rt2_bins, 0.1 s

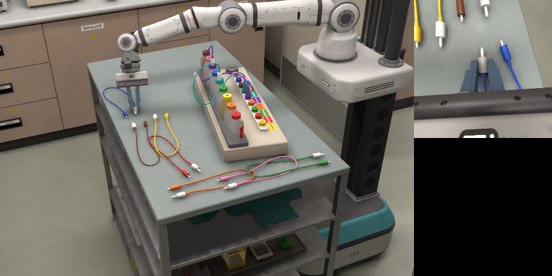R 829 -83 21, 11 48 -87, 98 -22 1, 14. Base. Camera 1173 1487 924, -30 -78 -55, -92 38 -3

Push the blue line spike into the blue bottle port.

0 121 123 140 120 130 131 255 128 128 128
